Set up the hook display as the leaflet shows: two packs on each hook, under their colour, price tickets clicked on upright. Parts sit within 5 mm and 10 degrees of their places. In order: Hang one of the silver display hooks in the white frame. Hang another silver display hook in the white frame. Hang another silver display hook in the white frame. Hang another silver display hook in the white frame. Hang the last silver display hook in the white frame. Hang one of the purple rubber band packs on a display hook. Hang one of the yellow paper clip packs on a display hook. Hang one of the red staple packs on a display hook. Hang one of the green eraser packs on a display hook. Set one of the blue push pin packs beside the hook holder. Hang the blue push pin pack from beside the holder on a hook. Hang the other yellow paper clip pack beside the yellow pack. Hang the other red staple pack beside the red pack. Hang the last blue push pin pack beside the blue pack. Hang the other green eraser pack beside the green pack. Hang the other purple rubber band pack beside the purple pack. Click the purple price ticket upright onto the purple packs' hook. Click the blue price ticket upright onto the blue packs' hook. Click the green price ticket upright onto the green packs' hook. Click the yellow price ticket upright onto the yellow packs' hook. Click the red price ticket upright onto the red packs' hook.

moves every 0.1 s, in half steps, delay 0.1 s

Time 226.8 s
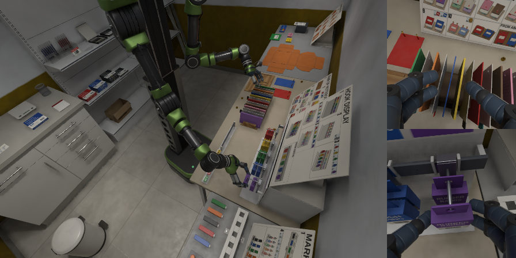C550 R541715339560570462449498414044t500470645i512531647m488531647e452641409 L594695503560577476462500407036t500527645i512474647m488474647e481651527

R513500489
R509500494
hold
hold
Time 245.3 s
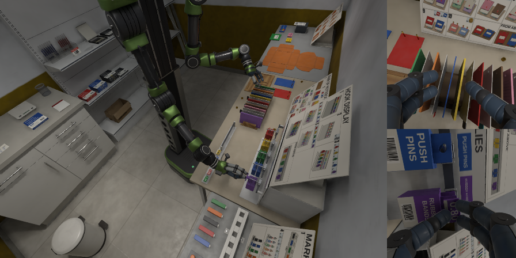C550 R537710342586492450493400504005t500491644i512514648m488513648e442649426 L594695503560577476462500407036t500527645i512474647m488474647e481651527

hold
Rt500522488i500478489m500478489
Rt500508495i500490494m500490494
Rt500490501i500505498m500505498
Rt500484502i500511499m500511499
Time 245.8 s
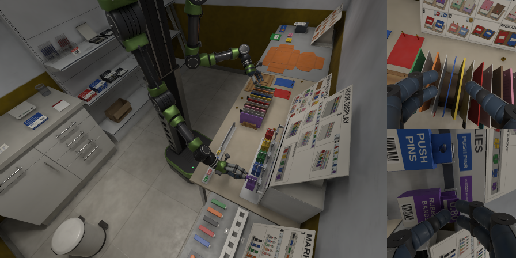C550 R537710342586492450494400504006t500490644i512513647m488513647e442649426 L594695503560577476462500407036t500527645i512474647m488474647e481651527

Rt500483502i500513500m500513500
Rt500490501i500509501m500509501
Rt500497500i500503500m500503500
hold
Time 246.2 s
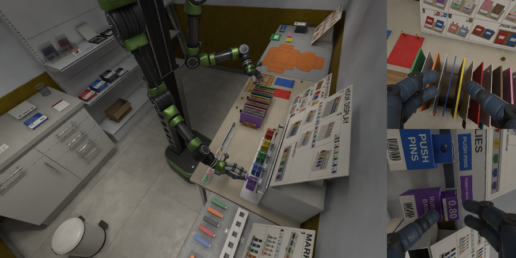C550 R536710342586493450494400504033t500474646i512524646m488524646e441649427 L594695503560577476462500407036t500527645i512474647m488474647e481651527

R490498505
R475500515
R455504529502500504500
R443508545507500511500
